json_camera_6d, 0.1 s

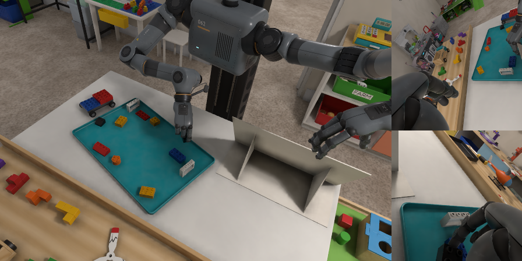R -39 19 1040, -8 70 71, 3 71 -70, 13, tips 15 26 123, 25 66 124, 6 45 64, -14 43 56. L 334 31 623, -8 68 73, 100 3 8, 96, tips 17 13 122, 29 -106 123, 6 -107 125, -18 -107 121. Base. Camera 1607, 8 -68 -72
{"right": {"position": [-0.039, 0.019, 1.040], "rotation": [0.997, 0.029, 0.077, 0.034, 0.712, -0.702], "gripper": 0.013, "thumb": [0.015, 0.026, 0.123], "index": [0.025, 0.066, 0.124], "middle": [0.006, 0.045, 0.064], "ring": [-0.014, 0.043, 0.056]}, "left": {"position": [0.334, 0.031, 0.623], "rotation": [-0.037, -0.732, 0.680, 0.996, 0.026, 0.083], "gripper": 0.096, "thumb": [0.017, 0.013, 0.122], "index": [0.029, -0.106, 0.123], "middle": [0.006, -0.107, 0.125], "ring": [-0.018, -0.107, 0.121]}, "base": [0.000, 0.000, 0.000]}

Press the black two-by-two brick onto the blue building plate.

{"right": {"position": [-0.052, 0.013, 1.042], "rotation": [0.996, 0.019, 0.086, 0.047, 0.712, -0.700], "gripper": 0.000, "thumb": [0.021, 0.052, 0.115], "index": [0.023, 0.041, 0.114], "middle": [0.006, 0.044, 0.064], "ring": [-0.013, 0.043, 0.056]}, "left": {"position": [0.334, 0.031, 0.623], "rotation": [-0.037, -0.732, 0.680, 0.996, 0.027, 0.083], "gripper": 0.096, "thumb": [0.017, 0.013, 0.122], "index": [0.029, -0.106, 0.123], "middle": [0.006, -0.107, 0.125], "ring": [-0.018, -0.107, 0.121]}, "base": [0.000, 0.000, 0.000]}
